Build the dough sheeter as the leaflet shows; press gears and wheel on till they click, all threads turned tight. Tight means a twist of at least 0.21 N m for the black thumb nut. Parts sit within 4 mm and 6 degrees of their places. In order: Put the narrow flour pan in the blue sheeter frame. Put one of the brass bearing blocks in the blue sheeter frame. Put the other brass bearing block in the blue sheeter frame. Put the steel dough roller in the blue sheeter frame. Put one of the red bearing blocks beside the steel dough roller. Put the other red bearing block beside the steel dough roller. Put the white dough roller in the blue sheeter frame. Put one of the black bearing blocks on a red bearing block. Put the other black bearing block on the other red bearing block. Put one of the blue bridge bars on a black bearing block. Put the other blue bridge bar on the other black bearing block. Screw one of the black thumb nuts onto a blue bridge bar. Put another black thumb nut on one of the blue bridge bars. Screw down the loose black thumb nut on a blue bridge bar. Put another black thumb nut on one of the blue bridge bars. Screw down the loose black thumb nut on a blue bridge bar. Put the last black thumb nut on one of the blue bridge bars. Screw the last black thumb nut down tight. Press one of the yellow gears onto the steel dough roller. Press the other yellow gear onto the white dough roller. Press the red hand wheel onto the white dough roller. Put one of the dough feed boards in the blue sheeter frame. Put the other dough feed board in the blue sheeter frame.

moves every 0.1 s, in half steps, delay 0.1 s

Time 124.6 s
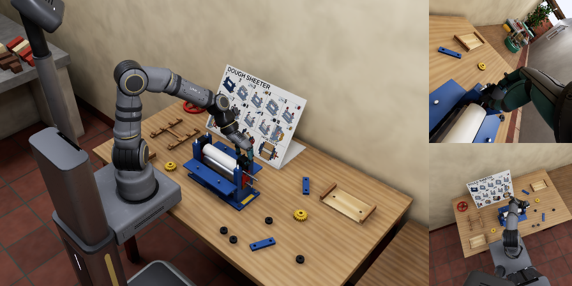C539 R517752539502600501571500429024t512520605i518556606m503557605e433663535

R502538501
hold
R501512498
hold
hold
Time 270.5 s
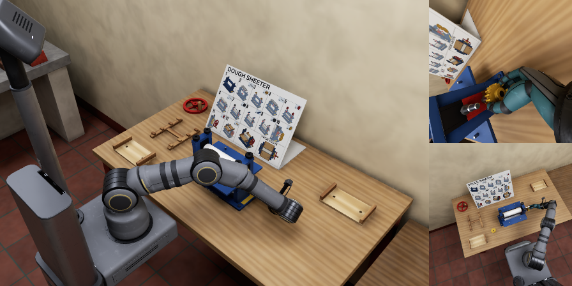C539 R529778528428500570535587535039t513514604i518564605m503565605e487712487

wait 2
R500498503
R500496507498496499500
R497494510
R493494512
R492496511e496492515
R490498510
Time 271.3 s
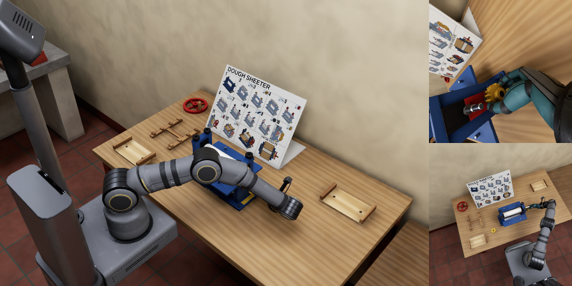C539 R528777530427501569535587536039t513514604i518564605m503565605e487711489

R490500510
R490498510
R490500510
R490500510
R490500510t500519496m501492498
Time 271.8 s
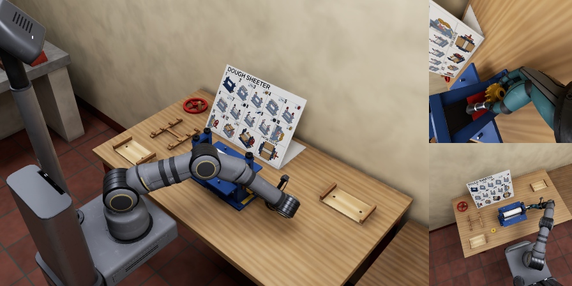C539 R526777532427501569535587536039t513514604i518564605m503565605e486709491

R490498510
R490498510
R490500510
R490500510
R490500510
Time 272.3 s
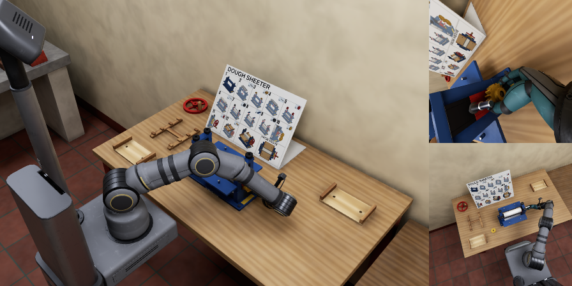C539 R524777534427501569535587535039t512514604i518564605m504565605e485707492

R490500510
R489500512
R488500513
hold
R499500502
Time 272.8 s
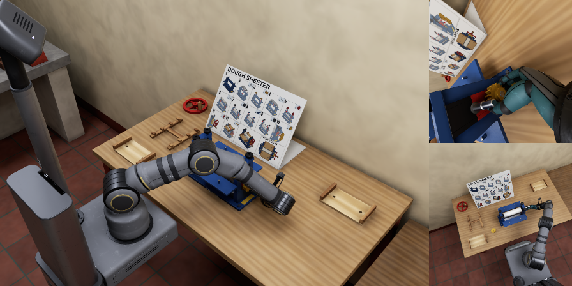C539 R523777534428501569535587535039t512513604i518564605m504565605e485706492

hold
Rt502520496i498489498
hold
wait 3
R499500502
R500500500
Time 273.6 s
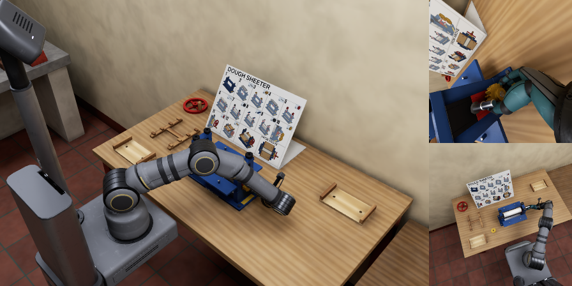C539 R523777534427501569535587536039t512513604i517564605m504565605e485706492

R501500498
R502500497
R504500495
R505500494
R508500493
R508500493
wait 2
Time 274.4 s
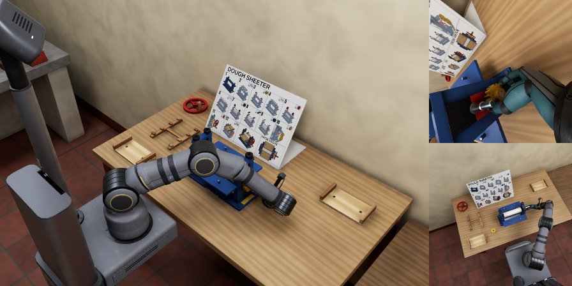C539 R524777534427501568535587536039t512513604i517564605m504565605e485707492

R505500494t502518496i500489498m500493498
R510500490t501508499i500495499m500497499
R525500474t500499500i500501500m500501500
R544496456498500499500
R559484439496500495500t499499500i500501500m500501500
R558464436494500491500t500496500i500505500m500504500
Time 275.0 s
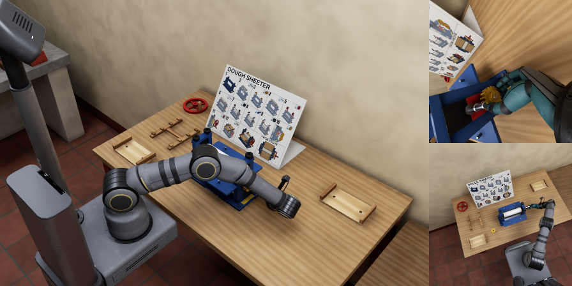C539 R529777528427502568536587535041t512512604i517565605m503566605e487712489

R538426446488500486500t500491500i500510500m500509500
R515392461486500482500
R481366485480500477500t500495500
R451356508478498473500
R424358530475498471500
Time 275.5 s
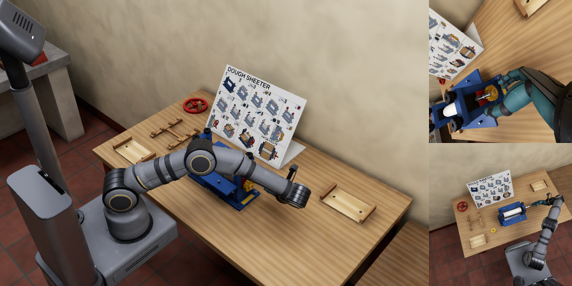C539 R532756521429520567547584525058t512504605i517574605m503574605e480694488

R408368545474498468500
R395382556471498465500
R386396564469498464500
R379410574468496463500
R374426580466496462500
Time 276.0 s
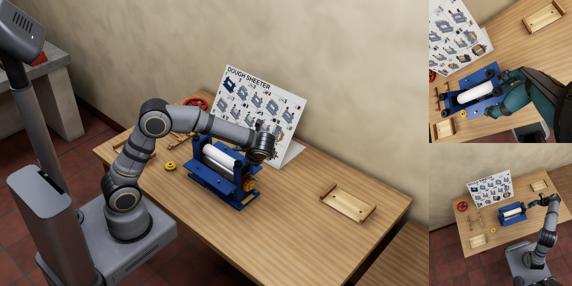C539 R510733532437550560567574509058t512504605i517575605m503575605e447666491

R369442586466496462500
R367458589466498459500
R366478594466498459500
R367496595466498459500
R371516598466496462500
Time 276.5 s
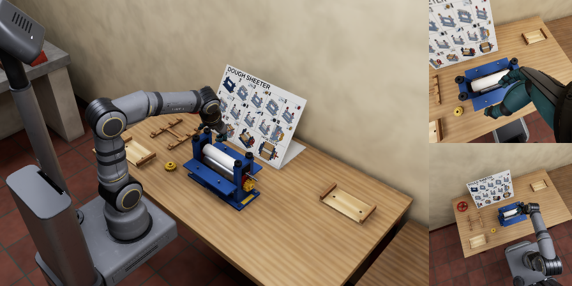C539 R483726550455579542586551495058t512504605i517575605m503575605e423661479

R376534597466496462500
R383556594468498463500
R390574592469498464500
R401594588471498465500
R413608582471498468500
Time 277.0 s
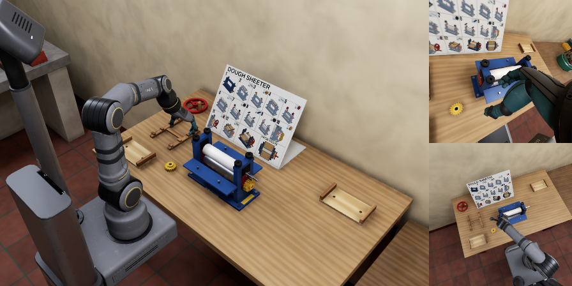C539 R459739569478596520596524488058t512504605i517575605m503575605e425661488

R427624573475498471500
R439634564478498473500
R453644552481498475500
R464648541483498479500
R479644527488498486500
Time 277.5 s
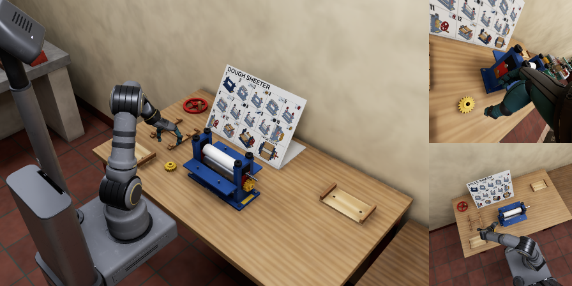C539 R446767581497600502599503487058t512504605i517575605m503575605e433673518

R489632517
R498606506
R500578503
R501546498
R503522500
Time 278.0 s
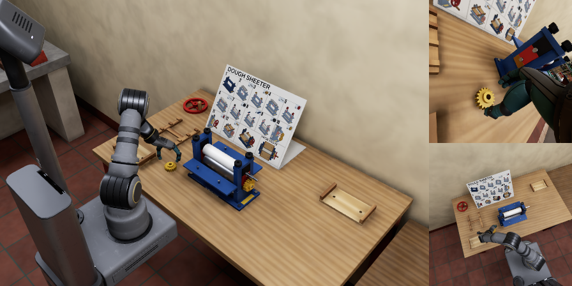C539 R444788584501600500599499488058t512504605i517575605m503575605e432685531

hold
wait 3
R501500498
R503508500500502500500
R506524499
R508538499
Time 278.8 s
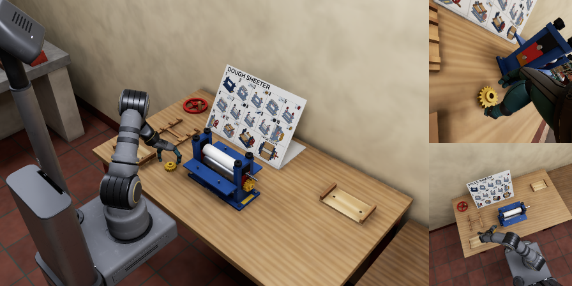C539 R445790584501600500599499487058t512504605i517575605m503575605e432687532

R507544498
R504536498t500505500i500495500m500495500
R502522501
Ri500495500m500495500
Rt500504500i500495500m500495500
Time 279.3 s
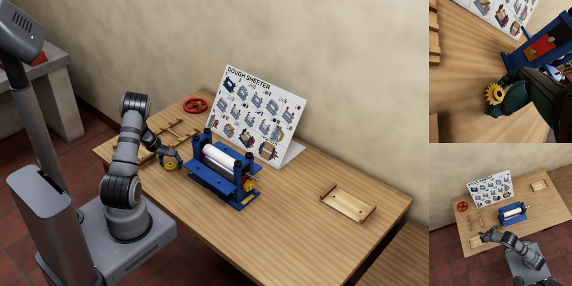C539 R445797584501600500599499487050t512508605i517571605m503571605e432691535

R502500497t500504500i500495500m500495500
Rt500504500i500495500m500495500
Rt500504500i500495500m500495500
R501498498t500499500i501500500m500495500
Rt501504500i500498500m500499500
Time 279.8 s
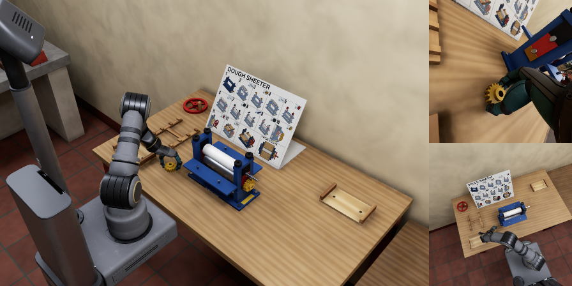C539 R446797584501600500599499487042t512510605i517565605m503564606e432691535

Rt501512499i500494499m500498499
R501494498t501520497i500489498m500496498
R501472498t501520496i500488498m500494498
R503442500t501520496i500487497m500492498
R510404503i499486497
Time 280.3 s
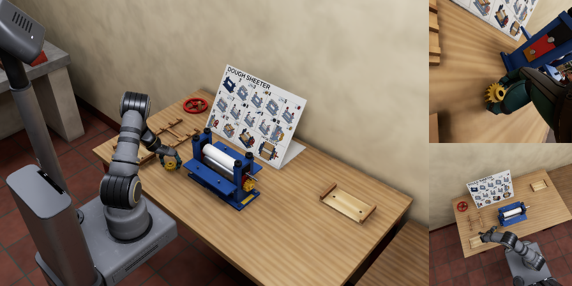C539 R445794584501600500599499487039t513513604i518564605m503565605e432688534

R519374505
R534356508i499487498
R547348511502500504500
R564352511508498509500
R580356508513496515500
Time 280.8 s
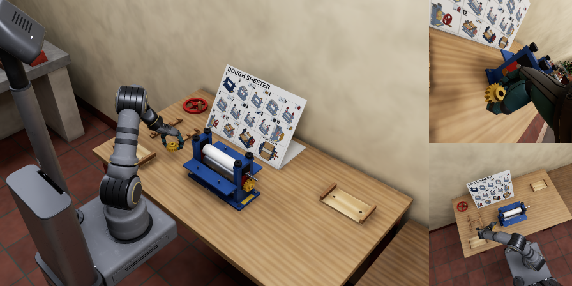C539 R452765586499600502599502487039t513513605i518564605m503564605e433675520

R593362500521492521500
R603368493528490526500
R615378484533488530500
R622388475537488531500
R631400464540488533500
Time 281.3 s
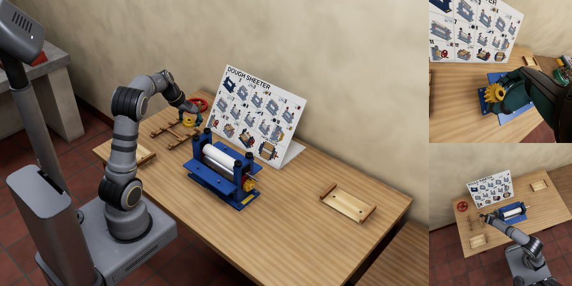C539 R473739585479596520597522496039t513513605i518564605m503564605e436666502

R634412449543488535500
R638428434548488536500
R639446423551486536500
R637468409552488534500
R634490396553488536500e582522462
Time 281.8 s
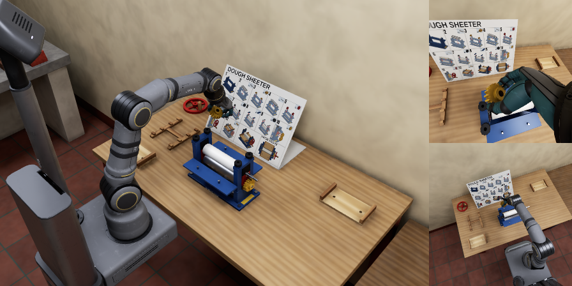C539 R500724572453576546588545515039t513513605i518564605m503564605e442665492

R626514387553490536500
R618534381553490536500
R605556379553492533500
R595572379551492532500
R581590381550494530500t500519496
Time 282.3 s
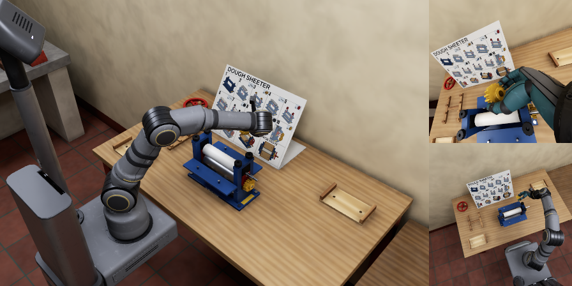C539 R523730549435541564573555540039t513513605i518564605m503564605e464675482

R570602385547496528500
R558614391542498524500
R548622398539500522500
R534622413531500519500
R520616430523500515500
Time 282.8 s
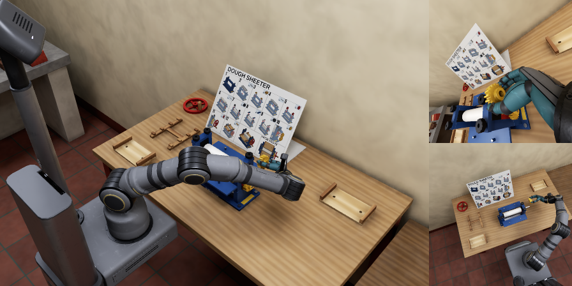C539 R536752526429507570563552558039t512513604i518564605m503564605e483701469

R507594455516500509500
R494570478506500505500
R480540503
R473518519
R476506522
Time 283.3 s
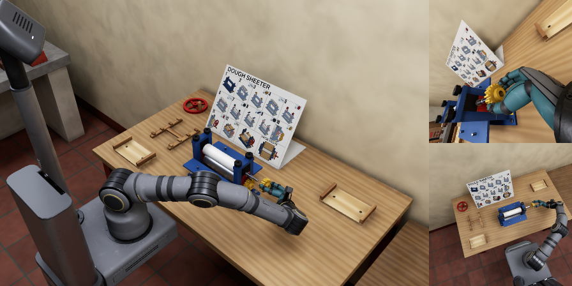C539 R535766522429500570560551561039t512513604i518564605m503564605e486712466

R486500515
hold
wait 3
R499498502
R498496503500502503500
R495496506502504504500
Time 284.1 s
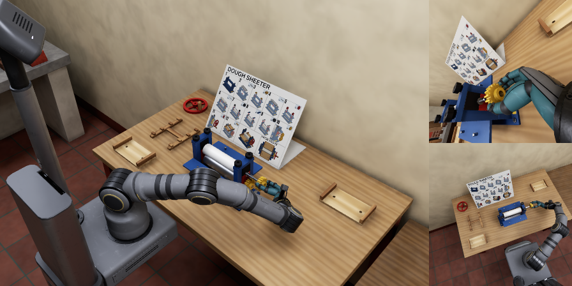C539 R533766524429500570560551561039t512513604i518564605m503564605e485710467

R493496510504504505500
R492498511
R492498511
R490500510
R490500510t502520496
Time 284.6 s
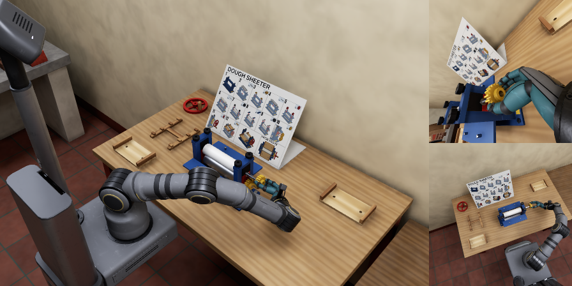C539 R531765526430497572560552561039t512513604i518564605m503564605e485709466

R489500512
R489498512
R490498510
R490500510
R490500510
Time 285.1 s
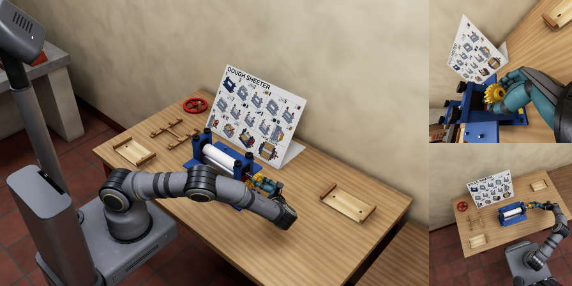C539 R529765528430497572560552561039t512513604i518564605m503564605e484707466

R490500513
R490500513
R492500511
R490500510
R490498510
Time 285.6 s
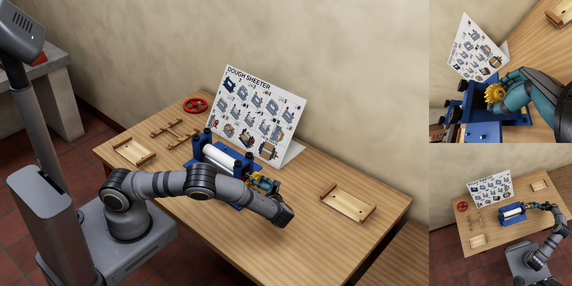C539 R527766530430497572560552561039t512513604i518564605m503564605e484706467

R490498510
R490500510
R490500510
R489500512
R489500512
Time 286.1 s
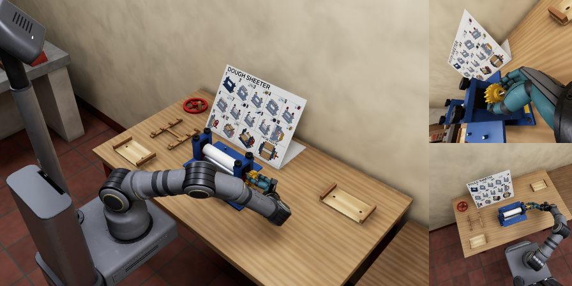C539 R525766532430497572560552561039t512513604i518564605m503564605e483704467

R490498510
R490500510
R490500510
R492500511
R490498513
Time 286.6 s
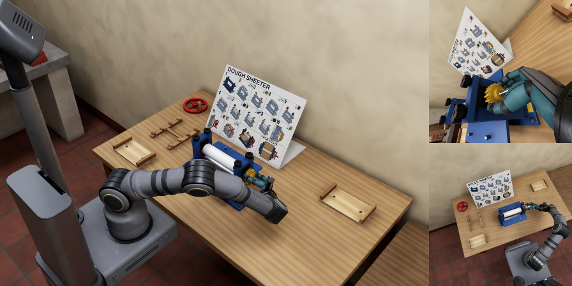C539 R523766534430497572560552561039t512513604i518564605m503564605e483703467

R488498513
R488500513
hold
R499498502t503520496i499487497m501493499
hold
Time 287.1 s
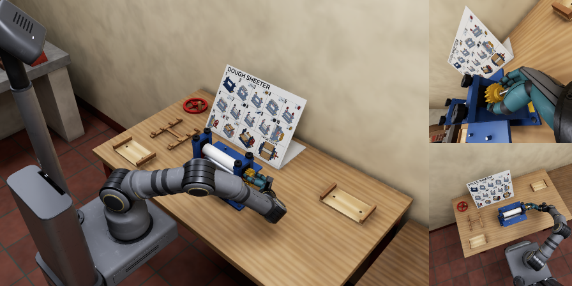C539 R523766534431497572561552560039t512513604i518564605m503564605e483702467

hold
hold
R498500503500500500500
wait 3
R499498502
R501498498
R502498497
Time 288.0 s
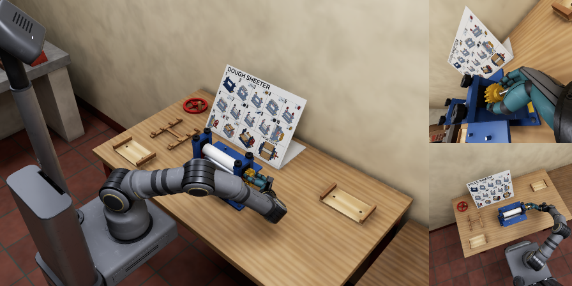C539 R523766534430497572560552560039t513513604i518564605m503564605e483703467

R505498496
R505500496
R506500495
hold
hold
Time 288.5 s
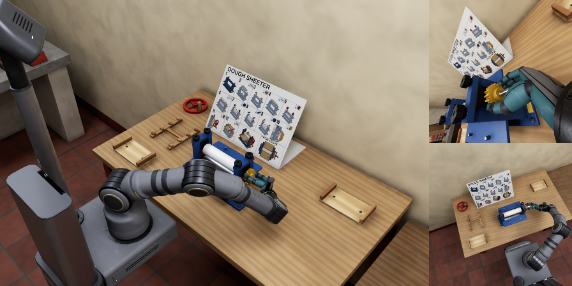C539 R523766533430497572560552561039t513513604i518564605m503564605e483703467

R504498495
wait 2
Rt501510499i500493499m500496499
R509500492t500499500i500499500m500499500
R521500479i500501500m500501500
R534496465t500499500i500502500m500502500
R538484463t500499500i500502500m500502500
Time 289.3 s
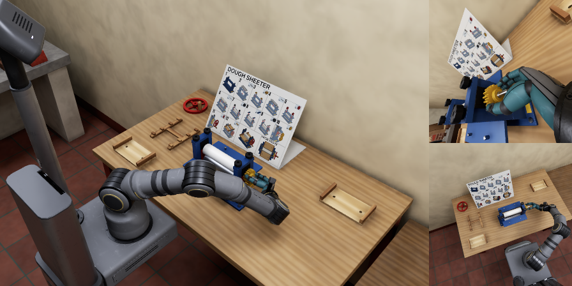C539 R526765531430497572560552561042t513511605i518565605m503566606e484705467

R529462472t500495500i500506500m500506500
R518428483t500494500i500508500m500508500
R508398493m500506500
R503380500
R499380502
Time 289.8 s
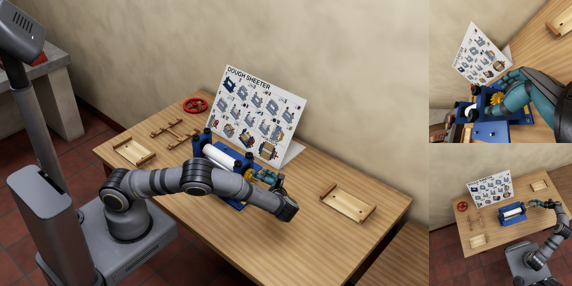C539 R530751527430498572561552560055t513505605i518573605m503573606e481698466

R499400502
R500424500
R500454500
hold
hold
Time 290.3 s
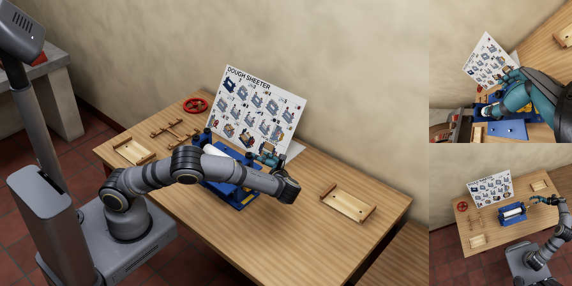C539 R530735527430498572560552560056t513505605i518574605m503573606e476690467

hold
hold
B502502500
B507509500
R500500503 B515519500
B523530500
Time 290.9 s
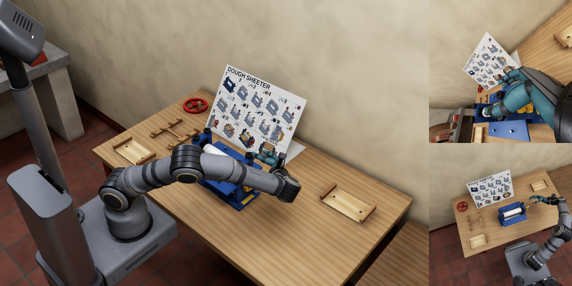C539 R530735530430497572560552561056t513505605i518574605m503573606e476690471

B531539500
B536546500
B540550500
B542553500
B543554500
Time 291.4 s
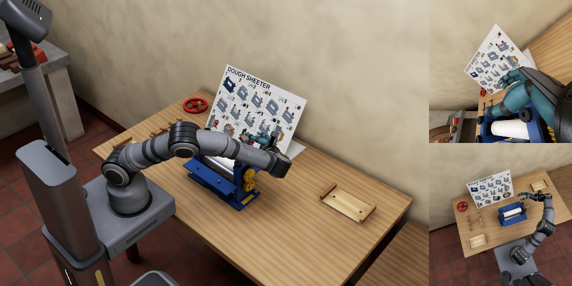C539 R526735560430497572560552561056t513505605i518574605m503573606e472690500

B542553500
B539549500
B534544500
B528536500
B521527500
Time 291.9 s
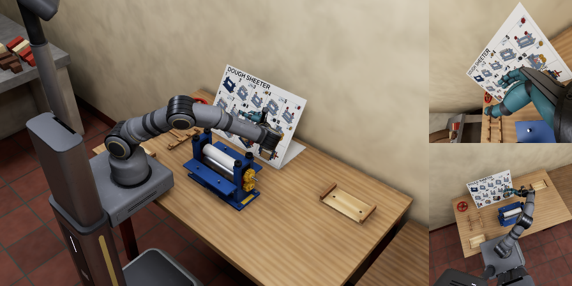C539 R522736591430498572560552560056t513505605i518574605m503573606e468690530

B513516500
hold
hold
hold
hold
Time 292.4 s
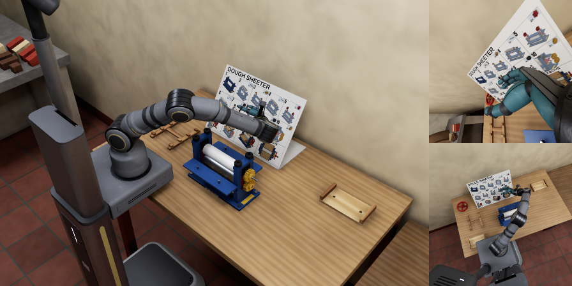C539 R521735595430497572560552561056t513505605i518574605m503573606e468690535

hold
R488508526496500495500t500504500i500496500m500496500
R473516552494500488500t500505500i500495500m500495500
R451520594488500476500i500495500m500495500
R438516621483498467500t500504500i500495500m500496500
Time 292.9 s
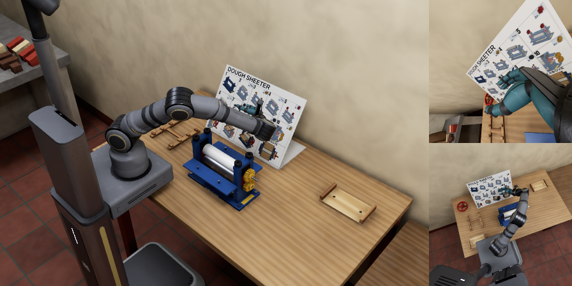C539 R518738602430503572563550559048t513509605i518569605m503569606e466687537

R426508640476498456500t500502500i500499500m500499500
R421500646472496451500t500508499i500495499m500497499
R417492648468494443500t500499500i500499500m500499500
R416488650466492439500t500507499i500495499m500496499
R413488650463490437500t500499500i500501500m501500500
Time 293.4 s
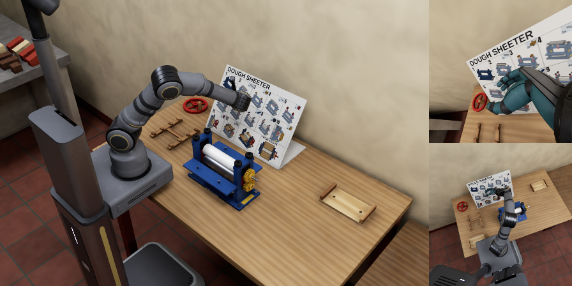C539 R502739632436541565577536553040t513513604i518565605m503566605e454674550

R412496649463488437500m500501500
R411514643460486437500m500501500
R413534640460484437500
R418558634460482437500
R423580627460480440500e452526626
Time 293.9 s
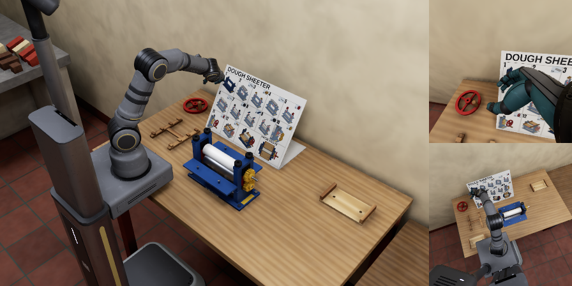C539 R484745661459581541582515555040t513513604i518566605m503566605e442670568

R430600618460480444500
R438616608460480447500
R442624602461480453500
R450628595464482458500
R459622584469486464500
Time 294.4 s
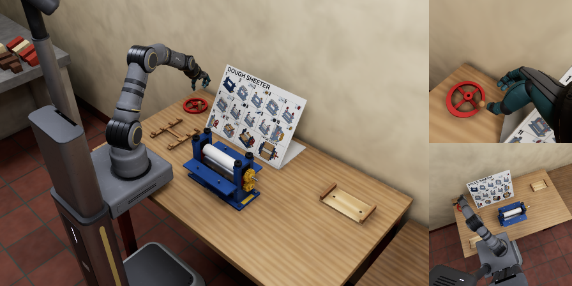C539 R471768683488599512576502565041t513513604i518566605m503566605e429684597

R468614569476490472500
R479592547483494482500
R491572526
R498544509
R502524501
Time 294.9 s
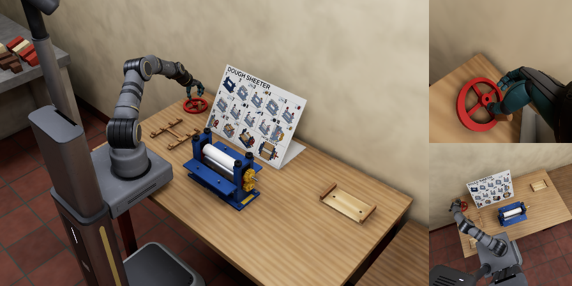C539 R467787693500600500573500569041t513513604i518566605m503566605e422702610

hold
hold
R502500497
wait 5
R502498497
hold
hold
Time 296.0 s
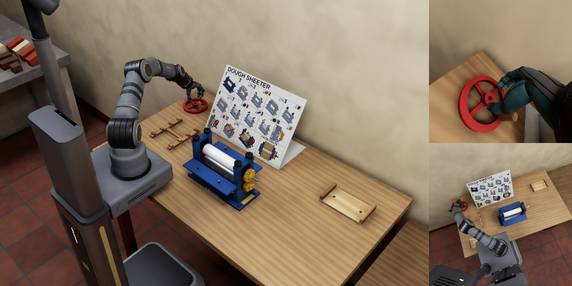C539 R467788693500600500573500568041t513513604i518566605m503566605e422703610

hold
hold
R503514500
R503530500
R506542499
R504542498t500503500i500498500m500498500
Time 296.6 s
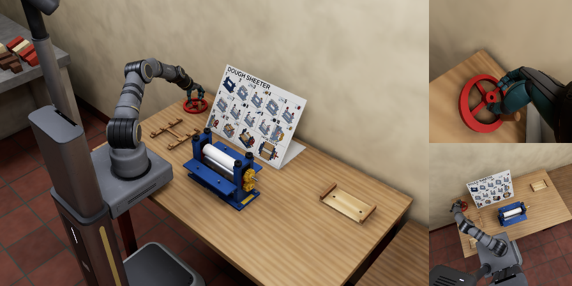C539 R467792693500600499573500568041t513513604i518566605m503566605e423705611

R503528500t500505500i500496500m500495500
R500514500i500496500
Rt500504500i500496500m500495500
R501498498t500504500i500496500m500495500
hold
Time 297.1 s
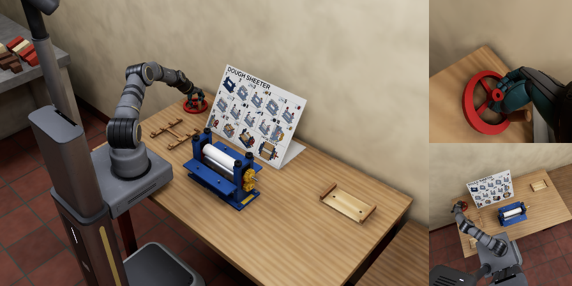C539 R467795693500600500573500568030t512517604i518561605m503560605e423708612

R501500498t500504500i500496500m500495500
R500500500t500504500m500495500
Rt500504500i500497500
Rt500505500i500497500m500501500
Rt501500500i500497501m500501500
Rt500502500i500501501m500499500
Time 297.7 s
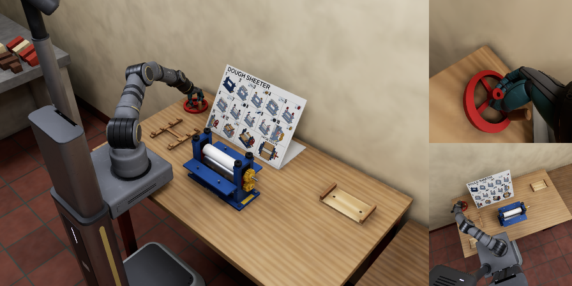C539 R467795693500600500573500568023t513521605i518557606m503557605e423708612

Rt501508498i500496499m500495499
Rt501516496i500492497m500494498
R501498498t502520494i499488496m500493498
hold
Rt502519494i499488496m501492497
R501488498
R502468497t501519494
